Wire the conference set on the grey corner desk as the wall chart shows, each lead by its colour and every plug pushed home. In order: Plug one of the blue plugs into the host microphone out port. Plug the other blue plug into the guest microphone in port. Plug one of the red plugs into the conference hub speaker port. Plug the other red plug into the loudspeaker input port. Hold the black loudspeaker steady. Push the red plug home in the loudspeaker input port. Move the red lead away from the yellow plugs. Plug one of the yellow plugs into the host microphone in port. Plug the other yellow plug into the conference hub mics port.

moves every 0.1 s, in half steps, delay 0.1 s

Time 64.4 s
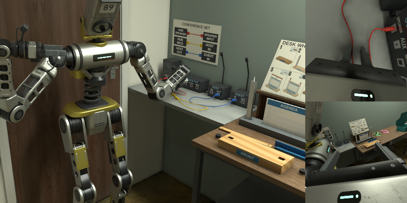C521 R419571566594507533534496406110e360637566 L544680785475579557591499541026e514658701

L499434478504494489496
L496446464507488481500
L491470452507484475496
L492488446508482471500
L492496446511480470500e479516439
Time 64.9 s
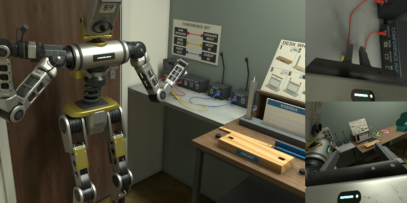C521 R419571566594507533533496406110e360637566 L543668776483579558586483548019e515659695

L492514446509482474500
L491532448508486477500
L495534460505492485500
L496526475503496492497
L500514489499498497497
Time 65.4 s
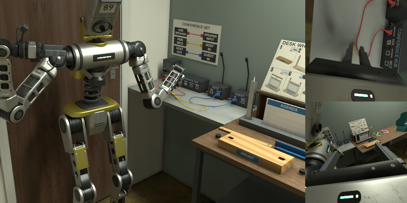C521 R419571566594507533533496406110e360637566 L542673764492577563574463556017e508663678

hold
L500502500
hold
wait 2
L499508502
L497518501
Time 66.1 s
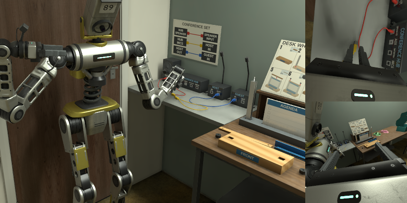C521 R419571566594507533534496406110e360637566 L541675763492578562573463557016e507663676

L497522501502500501500
L499522502
L499516502
L499512502
L502506501
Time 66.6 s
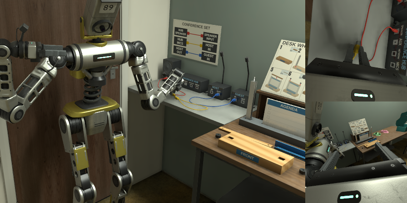C521 R419571566594507533534496406110e360637566 L541680763491577563574462556016e505664675

L505504504
L509504505
L507506505
L505506504
L503508503497500503500
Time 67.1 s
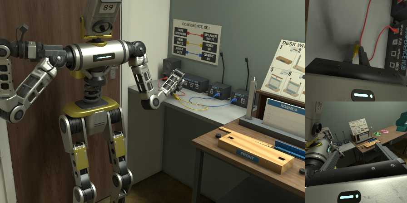C521 R419571566594507533534496406110e360637566 L542680764492577563573462556017e505664676

L504510501490500511500
L502510501481500523500
L500510500477500528500
L502506501477500528500
L502502501477500528500
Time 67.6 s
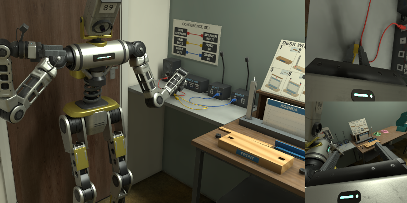C521 R419571566594507533534496406110e360637566 L543682765481582555577478559016e511662681

L504502501481500525500e530484540
L504502501488500515500
L500500500
hold
L500500500500500500484
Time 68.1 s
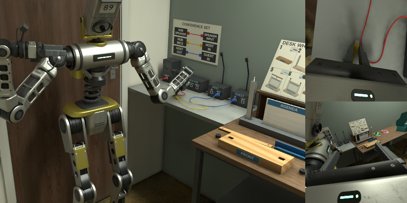C521 R419571566594507533534496406110e360637566 L544682765467584543579500561016e517659689

hold
hold
hold
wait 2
L500488500500502500500e509496493
L504472499500508500500e518490485
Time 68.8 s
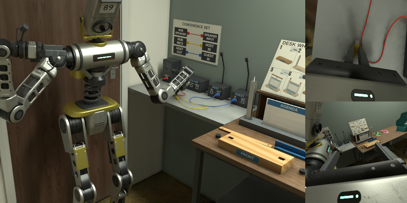C521 R419571566594507533534496406110e360637566 L544682765467584543579500561014e517659689

L516454497500520500500e521488482
L526446492500530500500e523486476
L536456487500536500500e516492478
L543470488502538501500
L548486485502538501500
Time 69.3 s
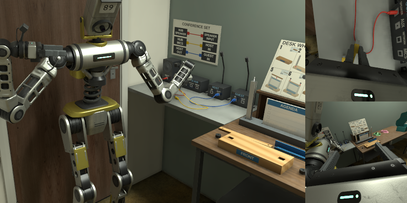C521 R419571566594507533533496406110e360637566 L550671763478584550591500540014e523656684

L550494486500538500500
L552498485500538500500
L552500485500538500500
L553500483501538498500
L551500482501538498500
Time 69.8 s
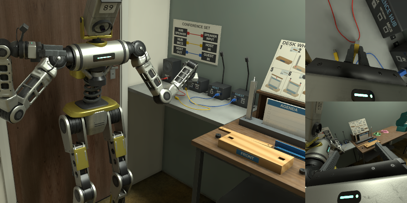C521 R419571566594507533534496406110e360637566 L564669759496583555600500506014e521657682

L553498483500538500500
L553500483500538500500
L553498483500538500500
L552500480500538500500
L551500482501538498500
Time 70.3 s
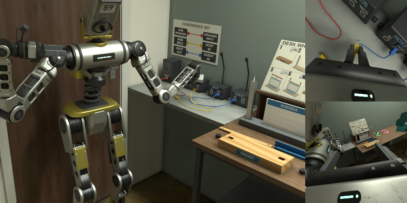C521 R419571566594507533534496406110e360637566 L578669754516583553596500471014e521657683

L551500482501538498500
L552502486500538500500
L553508495500536500500
L551518512500536500500
L547526523501532498500
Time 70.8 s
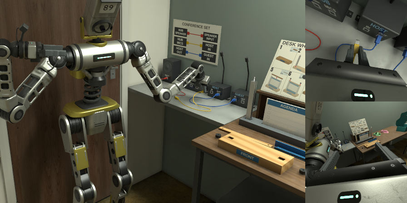C521 R419571566594507533534496406110e360637566 L592670751533583545580501441014e522657686

L537522526501524498500
L524516521500516500500
L511508510500508500500
hold
hold
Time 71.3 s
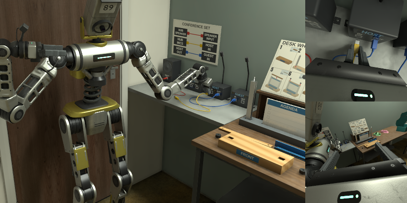C521 R419571566594507533534496406110e360637566 L599675756540583539569501428014e523655693

hold
L504500506498500499500
L509500510
L511498510
L509500510
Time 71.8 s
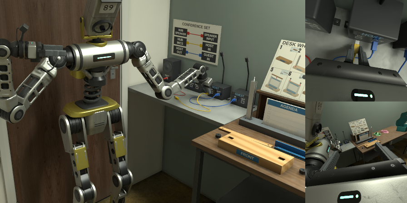C521 R419571566594507533534496406110e360637566 L600675758540583539569500428014e524654694

L511500510
L511500510
L512498513500500500500
L514500515
hold
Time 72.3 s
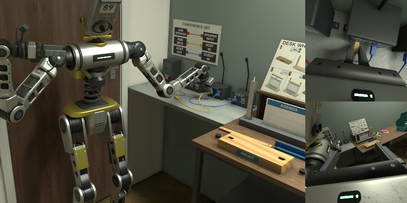C521 R419571566594507533533496406110e360637566 L602675760540584538569500428014e526652697

hold
hold
L514500515
L519500519
L517500519
hold
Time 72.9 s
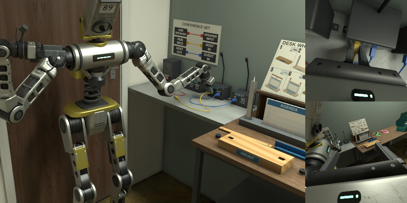C521 R418571566594507533534496406110e360637566 L603675761539584537569499428014e528651698

hold
L504500506
L498500499
L496500499
hold
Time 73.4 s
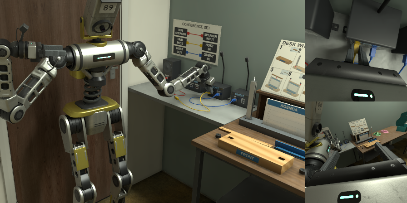C521 R419571566594507533534496406110e360637566 L603675761540584538569499428014e527651698

hold
hold
L496500499499500502512
hold
hold
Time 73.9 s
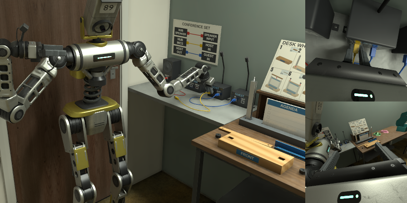C521 R419571566594507533534496406110e360637566 L603675760540583538569500428026e527652697

hold
L500498500
L494490494501498498500
L487480489501494498500
L471470479499488497500
L458464474498482495500
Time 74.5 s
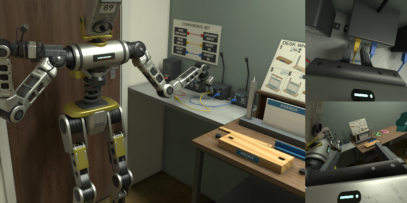C521 R419571566594507533534496406110e360637566 L601673759540583539570499429026e526652696

L452474479499474491500
L452488487499466491497e478518467
L452498491497462490500
L451500493497464490500
L451502493498464489500
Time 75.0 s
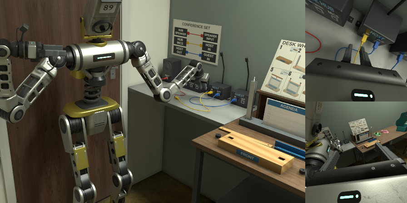C521 R419571566594507533534496406110e360637566 L589667754535581547586492449023e522657687

L451500493500464489500
L453500494499464491500
L451500493497464490497
L451502493497464490500
L451500493499464491500
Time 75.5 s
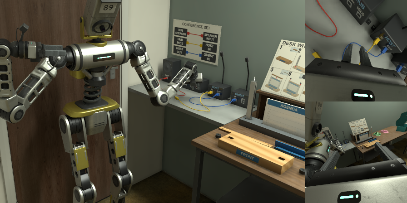C521 R419571566594507533534496406110e360637566 L576667753526579556596482480020e518659677

L451500493500464489500
L450502491498464489500
L450502491497464490500
L452500491497464490497
L450504491499464491500
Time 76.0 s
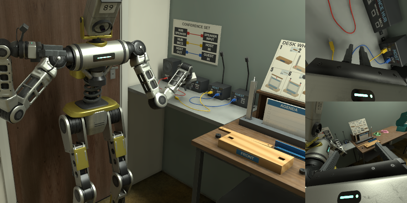C521 R419571566594507533534496406110e360637566 L563667750515578561595472513020e515658667

L448510490499464491500
L449522488498464489500e480500474
L451532489497466490500
L461530490500474494500
L473522492499484496500
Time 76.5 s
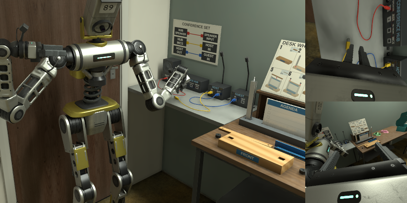C521 R419571566594507533534496406110e360637566 L550671748502578562583464543017e511658659

L487512495499492497500
L496506499
L500502500
hold
L500500500
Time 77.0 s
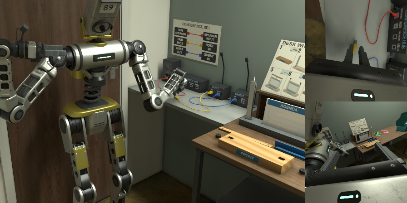C521 R419571566594507533534496406110e360637566 L546675747499579562579463549017e509658657

L499508502
L497518501502500501500
L497522501
L497520503
L499518502
L500514500
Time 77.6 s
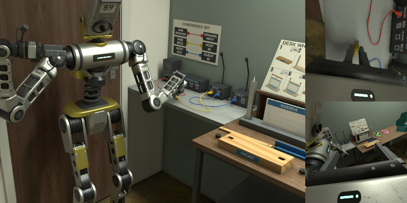C521 R419571566594507533534496406110e360637566 L546679747498578563579462549017e507658657

L504506501
L505504504
L507504505
L507506505
L505506504
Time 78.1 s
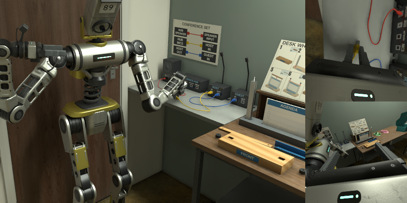C521 R419571566594507533534496406110e360637566 L547680748499578563578462549017e507659657

L504508501497500503500
L504508501491500514500
L502510501485500524500
L502510501481500529500
L502504501480500531500
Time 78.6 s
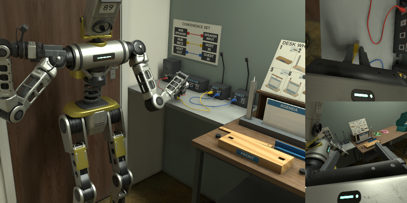C521 R419571566594507533534496406110e360637566 L548681748492581559581471551017e511658660

L502502501481500529500
L502504501482500527500
L502502501490500518500
hold
hold
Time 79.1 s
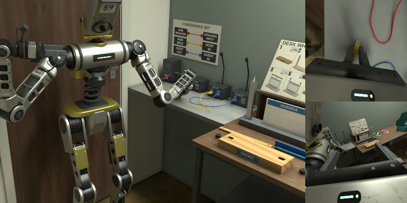C521 R419571566594507533534496406110e360637566 L548682749471584546585500553017e521655668

L500500500500500500483
hold
hold
hold
hold
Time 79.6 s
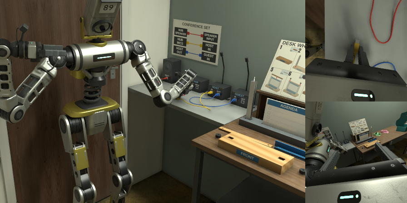C521 R419571566594507533534496406110e360637566 L548682749471584546585500553014e521655668

hold
L502488501500502500500
L503474503500508500500
L509456510501518498500e502500511
L517448519500526500500
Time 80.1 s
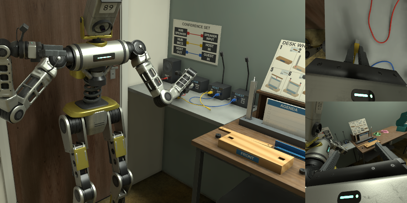C521 R419571566594507533534496406110e360637566 L549679749473584547587500549014e522655669

L521454524500532500500
L522468527500536500500
L522482527503536499500
L523492525503536499500
L523498525502536501500
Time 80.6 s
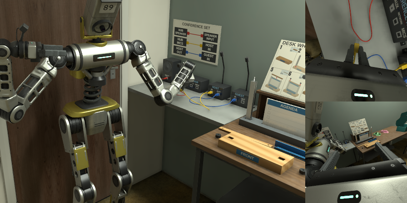C521 R419571566594507533534496406110e360637566 L554670755487584553597500524014e522655673

L523500525500536500500
L523500525501536498500
L521498524503536499500
L521498524502536501500
L522500523500536500500
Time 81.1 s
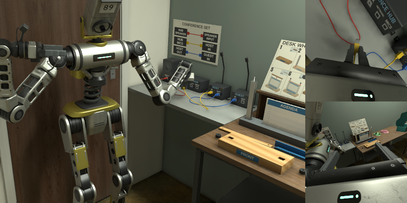C521 R419571566594507533534496406110e360637566 L560669762506583555600500490014e520657679

L524500523501536498500
L524500523501536498500
L522498523502536501500
L522498523502538501500
L525504526500536500500
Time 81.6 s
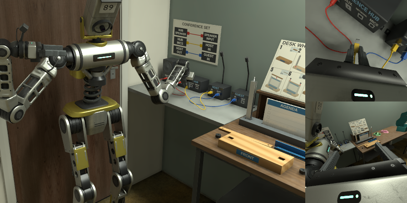C521 R419571566594507533534496406110e360637566 L566669768524583551591500458014e518658687

L530510530501536498500
L537520532501534498500
L539524535500528500500
L530522528502520501500
L521516518503514499500
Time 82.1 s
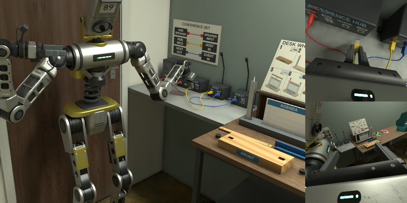C521 R419571566594507533534496406110e360637566 L574673776538583541573500432014e517657698

L510508508
L503502503
hold
hold
L505500504497500501500
L509500510
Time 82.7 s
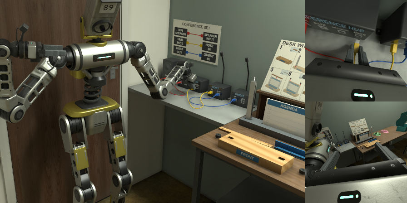C521 R419571566594507533534496406110e360637566 L577675778541582540569500427014e517657701

L511500510497500501500
L509498510499500502500
L509500510
L511500510
L512500513
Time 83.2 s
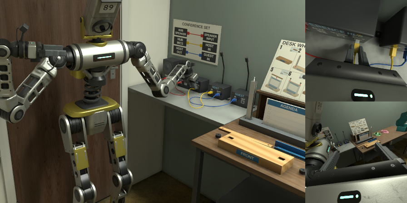C521 R419571566594507533534496406110e360637566 L580675781540583538569500427014e519654704

L514500514
L511500510
hold
hold
L515502516
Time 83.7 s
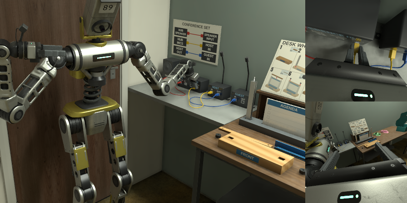C521 R418571566594507533534496406110e360637566 L581675782539584537569500427014e521653706

L522502521
L517500517
hold
hold
L519502517
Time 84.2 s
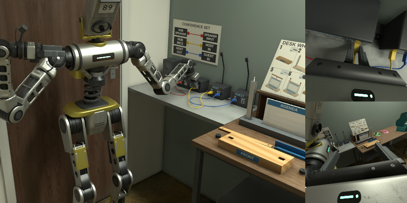C521 R418571566594507533534496406110e360637566 L582675783538585537569500427014e522652707

L520502520
hold
hold
hold
L508500507
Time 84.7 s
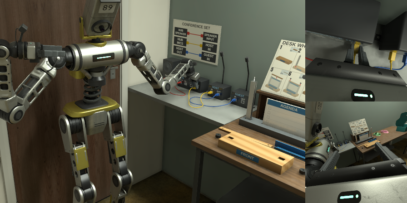C521 R418571566594507533534496406110e360637566 L582675783538585536569500427014e522652707

L500500500
L496500499
hold
hold
L498498499500500500500
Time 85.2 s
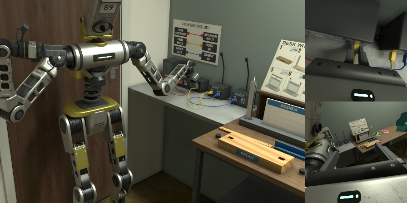C521 R419571566594507533534496406110e360637566 L582675783540583538569500427014e521653706

L498498499500500500512
hold
hold
hold
L499500497
L494492494
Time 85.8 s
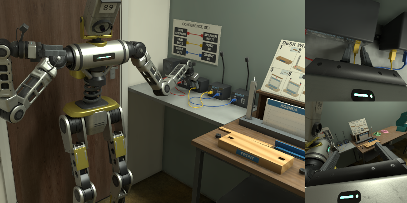C521 R419571566594507533534496406110e360637566 L582675783540583538569500427026e521653706

L486478485500500500503
L473458469
L464444453501500498513
L460436439503500497500
L460434428504500495508
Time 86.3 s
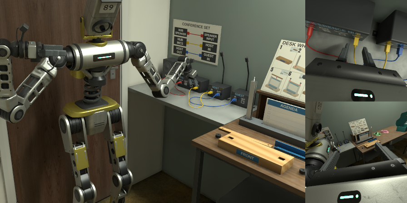C521 R419571566594507533534496406110e360637566 L576667776541583539569500427039e519655702

L462436427504500495500
L466442435503500497503
L475458451503500499500
L485476469501500498500
L494490487
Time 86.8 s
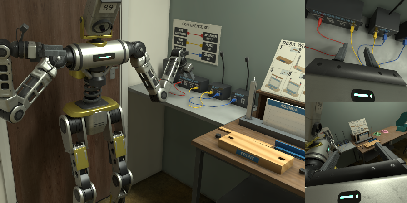C521 R419571566594507533533496406110e360637566 L567651759544579542569500427050e516659693

L498496495500500500500
hold
L500500500
hold
hold
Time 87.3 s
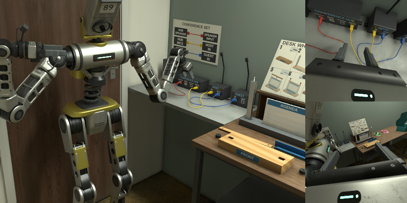C521 R419571566594507533534496406110e360637566 L566650758544579542569500427050e516659692

hold
hold
hold
hold
hold
